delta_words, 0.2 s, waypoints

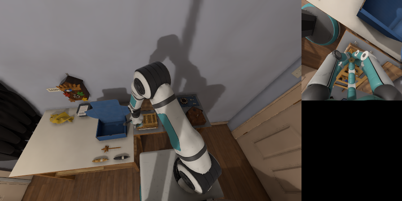R -106 864 433, 0 100 0, 28 0 96, 13, tips 0 -14 147, 13 -4 147, 8 12 146, -8 12 147, -13 -5 147. Base. Camera 1829, 0 78 62, 100 0 0

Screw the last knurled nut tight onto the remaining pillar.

R right 1 away 1 cw 26 close 13t500509495i488506492m492490494r506488493l511504493 B500500500
